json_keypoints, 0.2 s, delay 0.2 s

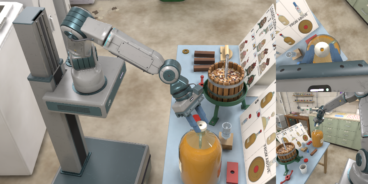R 615 -305 298, 50 -24 -83, -42 -91 0, 40. Camera 724 -1228 1296, -25 70 -66, 96 25 -9
{"arm": {"points": [554.5, -276.3, 398.0, 627.5, -277.8, 298.3, 602.4, -331.8, 298.5]}}

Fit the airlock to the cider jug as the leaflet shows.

{"arm": {"points": [552.8, -275.4, 398.2, 630.7, -264.6, 298.0, 594.5, -342.2, 298.1]}}
